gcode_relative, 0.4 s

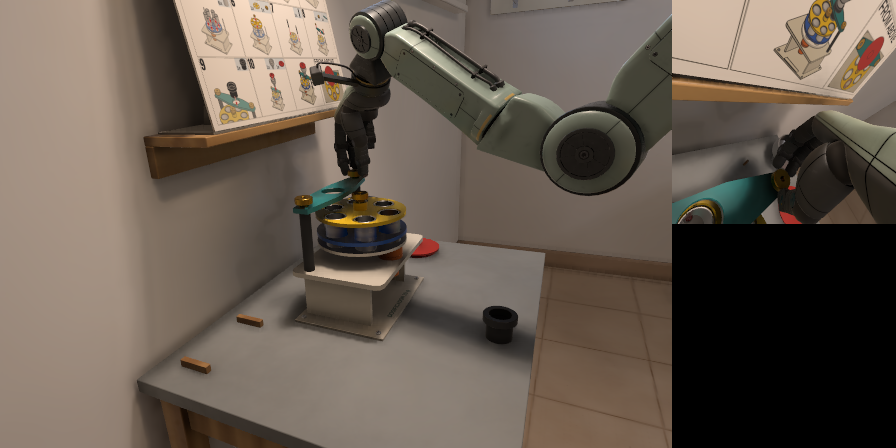R 604 -387 224, -1 0 -100, 35 -94 0, 20, tips 7 37 145, 32 77 149, 8 76 148, -14 51 68. Camera 500 438 397, 16 -93 -32, -99 -15 -6

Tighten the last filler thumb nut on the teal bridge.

G91 G1 X-0.4 Y0.3 Z-0.5 A-0.1 B-0.1 C34.4 S21.0
M100 (thumb) 11.9 -0.8 2.2
M100 (index) -0.9 -0.8 0.0
M100 (middle) 0.0 1.9 0.8
M100 (ring) 0.0 -3.0 10.0
